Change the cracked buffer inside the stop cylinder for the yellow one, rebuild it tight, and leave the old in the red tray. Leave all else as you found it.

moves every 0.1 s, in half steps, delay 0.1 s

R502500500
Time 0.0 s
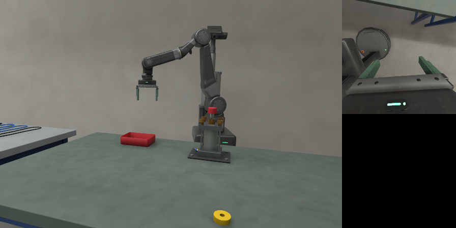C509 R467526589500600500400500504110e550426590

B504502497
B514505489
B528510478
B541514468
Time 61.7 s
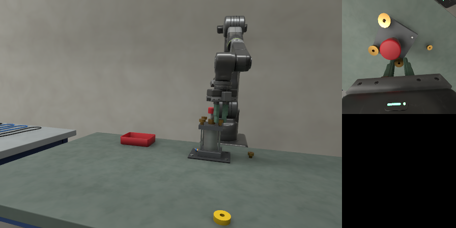C509 R555536456500600500591500542024e581425527

R500498500500380500500
R500498500500380500500
R500498500500380500500
R500498500500378500500
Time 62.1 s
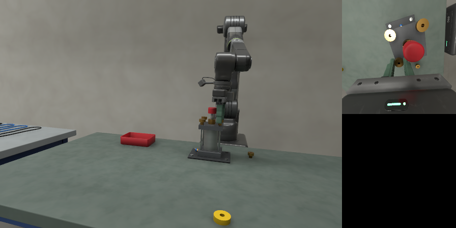C509 R555536456500600500524500597024e582425527

R500498500500378500500
R500498502500378500500
R500498502500378500500
R500498502500380500500
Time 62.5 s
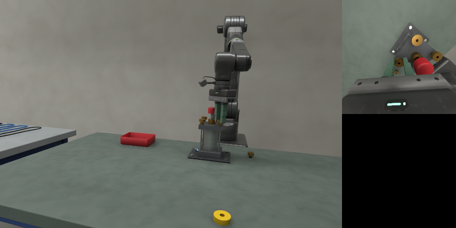C509 R555536456500600500430500572024e581425527

R500498502500380500500
R500498502500378500500
R500498502500378500500
R500498502500380500500
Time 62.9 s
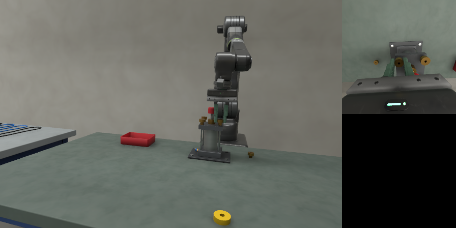C509 R555536456500600500400500501024e582425527

R500498502500380500500
R500498502500378500500
R500498502500378500500
R498498502500378500500
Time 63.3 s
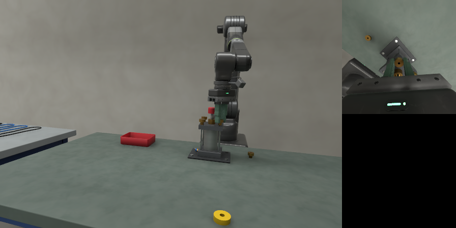C509 R555536456500600500436500423024e582425527

R498498502500378500500
R500498502500380500500
R500498500500380500500
R500498500500378500500
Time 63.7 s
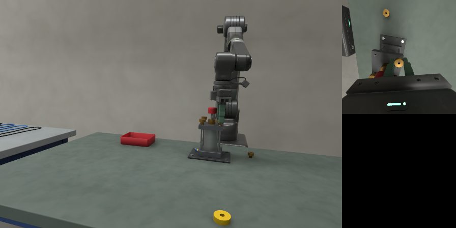C509 R555535456500600500521500402023e582425527

R500500502500378500500
R500498502498384500500
R500496500498408500500
R500492500500436500500
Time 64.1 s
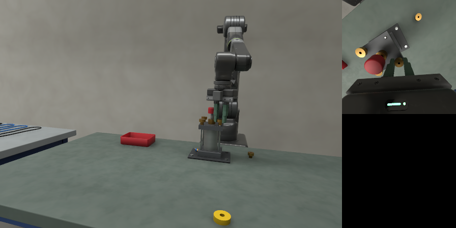C509 R555535456500600500585500448023e582425528

R500494502500466500500
R500496502500488500500
hold
hold
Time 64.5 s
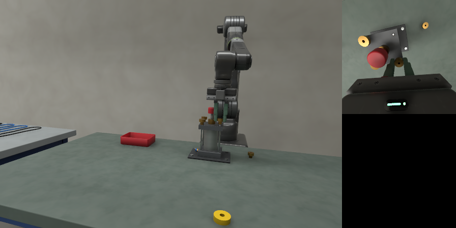C509 R555534456500600500592500462023e582424528

R500486500500512500500
R502474500500530500500
R514470500500558500500
R530478497500582500500
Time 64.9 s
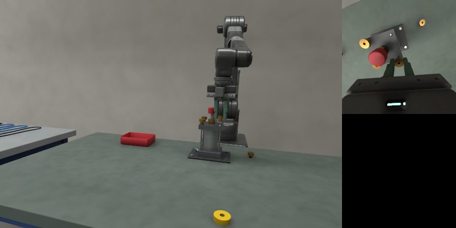C509 R556530456500600500581500441023e582424530

R551504491500598500500
R569534488500608500500
R581556486500614500500
R585568485500614498500
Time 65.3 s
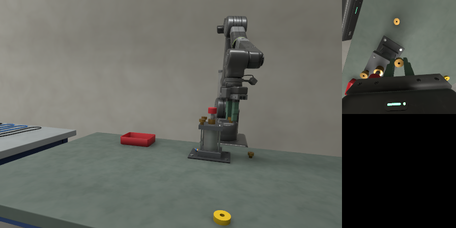C509 R569536453499600500517501401023e585425527

R579572486498614498500
R571576488500614500500
R556584492500614500500
R539590493500612498500
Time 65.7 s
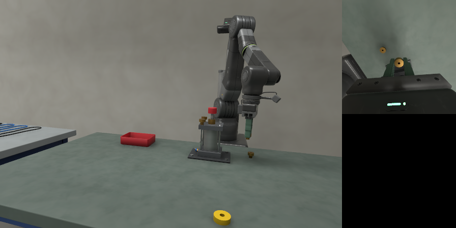C509 R585553451499600501438500422023e591428515

R522588498498602498500
R508578499498586500500
R500558502500562500500
R498536502500540498500
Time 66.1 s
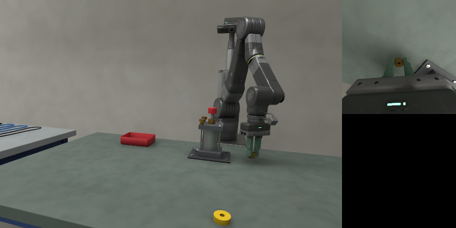C509 R588570450500600500404500474023e594434501

R498516502500520498500
R498502502500506500512
hold
R500500502500496500500
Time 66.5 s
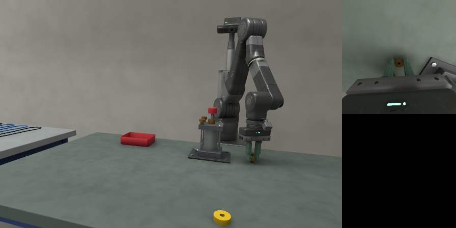C509 R588572450500600500402500482023e595435499

hold
hold
hold
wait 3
R498484502498510500500
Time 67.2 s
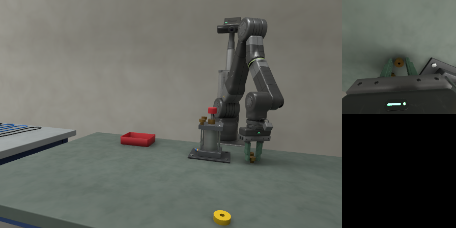C509 R588572450500600500402500481035e595435499

R498464502498524500500
R496432503500546500500
R490404504500568500495
R473386507500584500500
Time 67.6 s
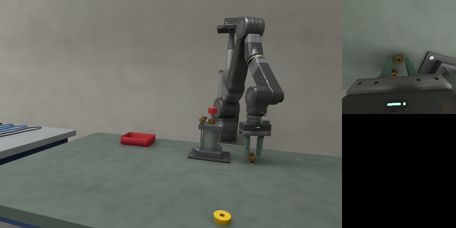C509 R587562450500600500400500506035e592430511

R455382512500592500500
R440386514500596500500
R428394519502596500500
R418402520502594500500
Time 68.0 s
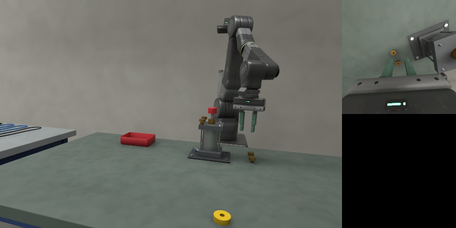C509 R575534453500600500433500574030e586424529

R410406522500592500500
R406410522500592500500
R406412522500590502500
R410418520502586502500
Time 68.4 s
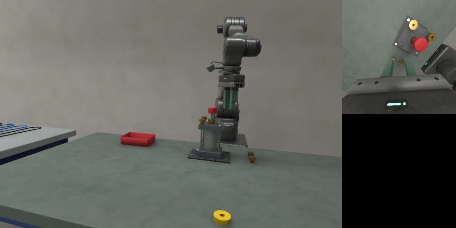C509 R558517457501600500486500599030e583423539

R416430519502584500500
R432472516500590500500
R447520511500596502500
R467570508502604502500
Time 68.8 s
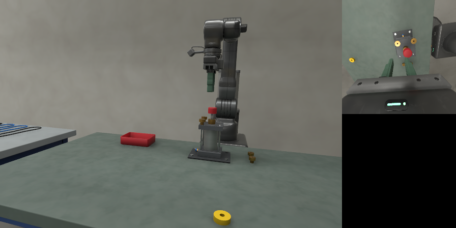C509 R541507460501600500550500587030e581423539

R480604503500606502500
R490614504500594502500
R496602503500576500500
R500574502498554500500
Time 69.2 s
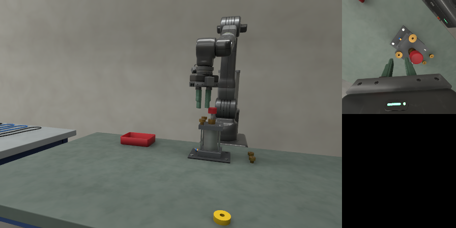C509 R537528461500600501595500532030e578424529

R502546502498534500500
R502520502500516500500
R500504500500504500469
hold
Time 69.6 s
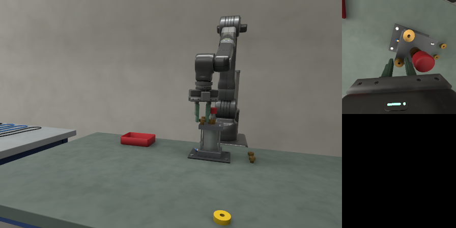C509 R537537461501600500599499510030e577425526

R500498502500496500500
hold
hold
hold
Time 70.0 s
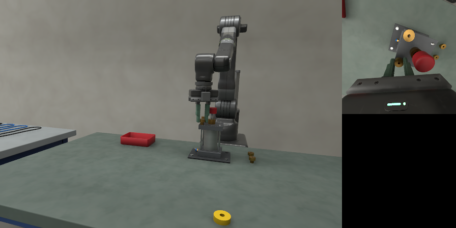C509 R537537461501600500599499512023e577425526

hold
R500500502500450502500
R500500502500400502500
R500498502500382500500
R500498502500380500500
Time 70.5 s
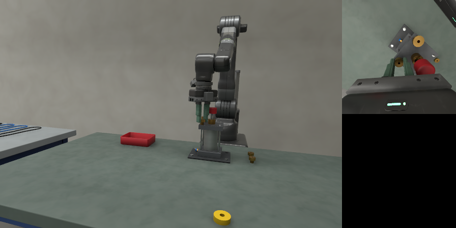C509 R537537461500600501569499572023e577425526

R500498502498378500500
R500498502498378500500
R500498502500380500500
R500498502500380500500
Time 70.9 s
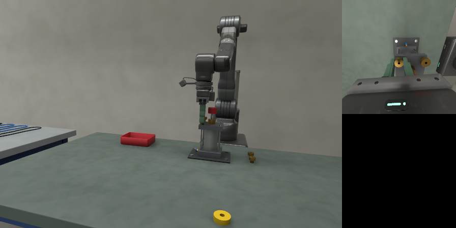C509 R537537461500600500498500600023e577425526

R500498502500380500500
R500498502500378500500
R500498502500378500500
R500498502500380500500
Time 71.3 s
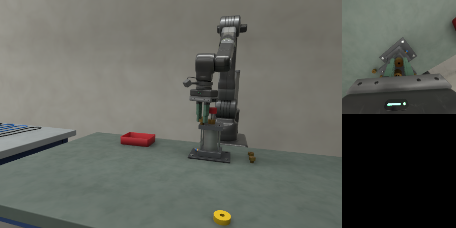C509 R537537461500600500421500561023e577425526

R500498502500380500500
R500498502500378500500
R500498502500378500500
R500498502500380500500
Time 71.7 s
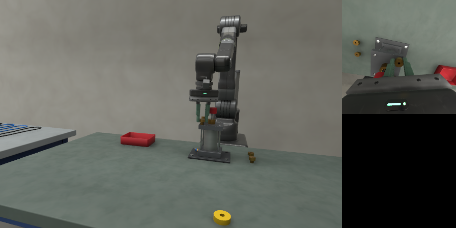C509 R537537461500600500403500476023e577425526

R500498502500380500500
R498498502500378500500
R498498502500378500500
R498498502500380500500
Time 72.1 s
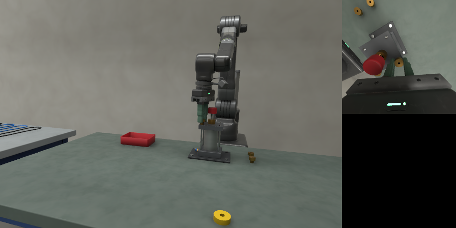C509 R537537461500600500458500409023e577425526

R498498502500380500500
R498498502500378500500
R498498502500378500500
R498498502500388500510
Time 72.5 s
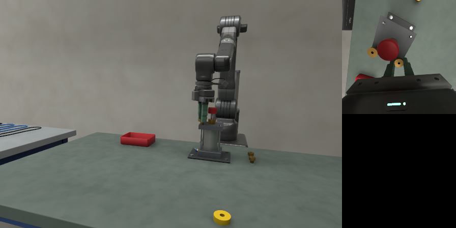C509 R537536461500600500545500411023e577425526

R498498502500428500507
R498498502500480500500
R500498502500544500500
R502500500500594500500
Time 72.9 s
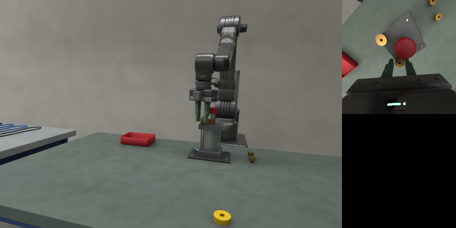C509 R537536461500600500560500420030e577425526

R502500500500616500500
R500500502500620500500
R500498502500620500500
R500498502500622500500
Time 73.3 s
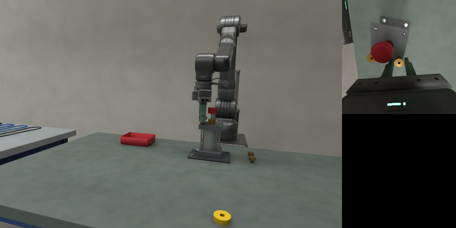C509 R537536461500600500477500403030e577425526

R500500500500622500500
R500500500500620500500
R502500502500620500500
R502498502500622500500
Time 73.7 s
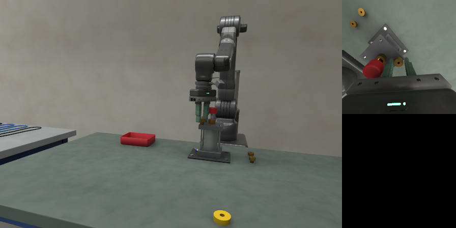C509 R537536461500600500410500457030e577425526

R500498502500622500500
R500500500500620500500
R500500500500620500500
R500500502500620500500
